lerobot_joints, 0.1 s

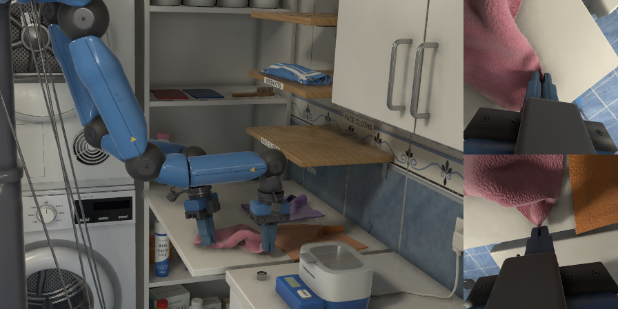R joints 9 16 79 0 -95 -95, 529 -288 36, 0 0 -100, 100 -7 0, 3. L joints -50 16 75 2 -76 -5, 403 -179 22, 15 -21 -97, -82 -57 0, 7. Torso joints 804. Base. Camera -122 -1687 677, 35 90 -25, 94 -35 3
{"right_j1.pos": 9.0, "right_j2.pos": 16.1, "right_j3.pos": 78.6, "right_j4.pos": -0.3, "right_j5.pos": -94.8, "right_j6.pos": -94.8, "right_grip.pos": 3, "left_j1.pos": -50.0, "left_j2.pos": 15.8, "left_j3.pos": 75.1, "left_j4.pos": 1.5, "left_j5.pos": -76.0, "left_j6.pos": -5.3, "left_grip.pos": 7, "t1.pos": 804.2, "forward.pos": 0.0, "left.pos": 0.0, "turn_left.pos": 0.0}

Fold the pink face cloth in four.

{"right_j1.pos": 8.8, "right_j2.pos": 15.4, "right_j3.pos": 81.4, "right_j4.pos": -0.2, "right_j5.pos": -96.2, "right_j6.pos": -95.4, "right_grip.pos": 6, "left_j1.pos": -49.3, "left_j2.pos": 14.5, "left_j3.pos": 78.6, "left_j4.pos": 1.5, "left_j5.pos": -78.4, "left_j6.pos": -7.5, "left_grip.pos": 8, "t1.pos": 804.1, "forward.pos": 0.1, "left.pos": 0.0, "turn_left.pos": 0.0}
